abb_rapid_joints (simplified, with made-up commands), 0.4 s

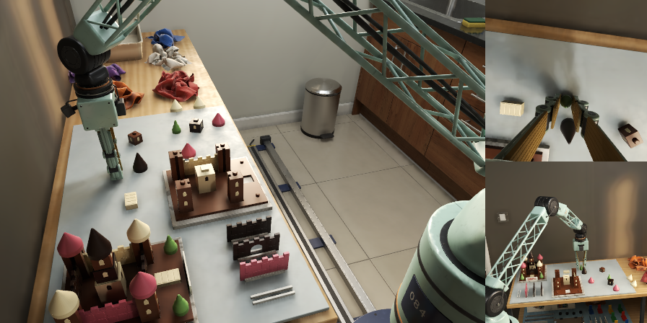R joints 38 51 78 0 51 -38, 761 -570 818, 0 0 -100, -1 -100 0, 28. Torso joints 22. Base. Camera 646 322 1454, -23 -77 -60, -96 28 0
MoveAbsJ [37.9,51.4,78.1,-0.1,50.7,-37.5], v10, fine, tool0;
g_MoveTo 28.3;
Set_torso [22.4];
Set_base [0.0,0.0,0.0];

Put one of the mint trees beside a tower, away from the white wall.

MoveAbsJ [37.9,50.7,77.8,-0.1,51.6,-37.5], v10, fine, tool0;
g_MoveTo 25.0;
Set_base [0.1,-0.2,0.0];
